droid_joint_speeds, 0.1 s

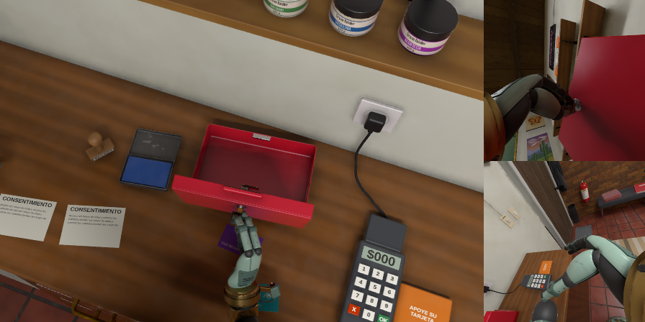R joints 157 30 80 135 90 59 1, 315 29 385, 34 84 -43, 81 -49 -32, 81, tips 13 -10 103, 18 89 104, 3 90 105. L joints 72 -11 -35 99 109 94 2, 252 447 185, -13 99 10, -23 7 -97, 4, tips 13 -30 104, 18 -48 105, 3 -45 103. Torso joints 776. Camera 203 165 1000, 7 44 -90, 99 -12 2

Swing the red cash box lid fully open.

[0.01, 0.00, 0.01, 0.01, 0.01, 0.01, 0.01, 0.00, 0.000, 0.000, 0.000, 0.000, 0.000, 0.000, 0.000, 0.000, 0.000, 0.16, -0.17, 0.22, -0.11, 0.22, 0.13, -0.27, 0.82, 0.000, 0.060, -0.004, -0.003, -0.051, -0.001, 0.000, -0.053, 0.005, 0.000]
